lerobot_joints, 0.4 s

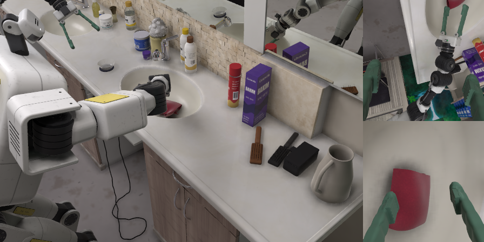R joints 103 -7 -110 47 -22 2 9, 727 182 840, 36 61 -70, 49 52 70, 80. L joints 149 83 -101 112 -69 40 -151, 487 382 1173, 19 -68 -70, 92 -13 37, 124. Torso joints 448. Camera -115 -1143 1953, 46 63 -63, 79 -61 -4
{"right_j1.pos": 103.5, "right_j2.pos": -7.2, "right_j3.pos": -110.3, "right_j4.pos": 47.5, "right_j5.pos": -21.5, "right_j6.pos": 2.5, "right_j7.pos": 9.0, "right_grip.pos": 64, "left_j1.pos": 149.3, "left_j2.pos": 83.1, "left_j3.pos": -100.6, "left_j4.pos": 112.3, "left_j5.pos": -68.6, "left_j6.pos": 40.1, "left_j7.pos": -150.9, "left_grip.pos": 100, "t1.pos": 447.9}

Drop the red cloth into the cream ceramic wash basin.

{"right_j1.pos": 109.3, "right_j2.pos": 5.6, "right_j3.pos": -103.5, "right_j4.pos": 70.5, "right_j5.pos": -28.3, "right_j6.pos": -6.2, "right_j7.pos": 11.1, "right_grip.pos": 64, "left_j1.pos": 149.2, "left_j2.pos": 83.1, "left_j3.pos": -100.6, "left_j4.pos": 112.3, "left_j5.pos": -68.6, "left_j6.pos": 40.0, "left_j7.pos": -151.0, "left_grip.pos": 100, "t1.pos": 448.3}
